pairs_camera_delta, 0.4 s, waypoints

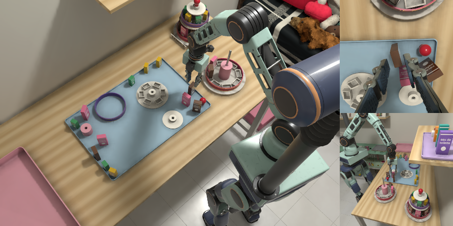R 105 -149 1526, -2 49 87, 81 52 -27, 32. Base. Camera 1374, 2 -49 -87

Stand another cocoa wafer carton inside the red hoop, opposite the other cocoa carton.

position x=-1 y=+16 z=+31 rotation rx=-0.2 ry=-0.6 rz=-0.2
